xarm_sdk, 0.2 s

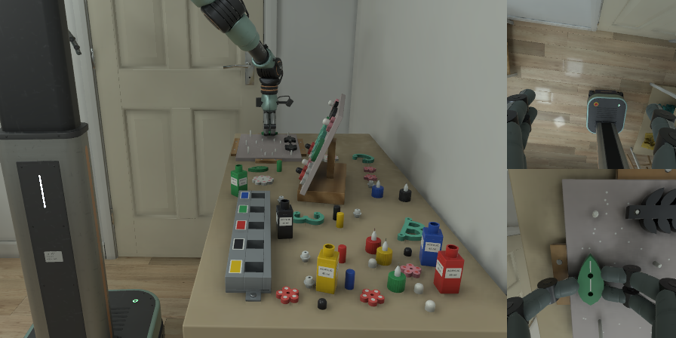R 278 -615 16, -1 0 -100, -100 2 1, 22, tips 0 -22 129, 12 17 131, -12 18 131. L 579 187 287, 0 0 -100, 0 -100 0, 126, tips 0 75 145, 12 -74 147, -12 -74 147. Base. Camera -1229 -492 420, 94 -4 -33, -5 -100 0
right.set_servo_cartesian([278.4, -614.6, 15.8, 179.6, 0.3, -91.3])
right.set_gripper_position(150)
right.move_thumb(0.0, -21.8, 129.4)
right.move_index(11.5, 17.4, 130.7)
right.move_middle(-11.5, 17.7, 130.8)
left.set_servo_cartesian([578.7, 187.4, 286.6, -179.9, 0.1, 0.0])
left.set_gripper_position(850)
left.move_thumb(0.0, 75.1, 145.4)
left.move_index(11.5, -74.1, 146.5)
left.move_middle(-11.5, -74.1, 146.5)
base.move(0.0, 0.0, 0.0)

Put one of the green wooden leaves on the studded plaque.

right.set_servo_cartesian([278.5, -614.7, 11.6, 179.6, 0.2, -91.3])
right.set_gripper_position(53)
right.move_thumb(0.0, -17.6, 127.3)
right.move_index(11.5, 13.8, 129.4)
right.move_middle(-11.5, 14.2, 129.5)
left.set_servo_cartesian([579.0, 187.4, 286.5, -179.9, 0.1, 0.0])
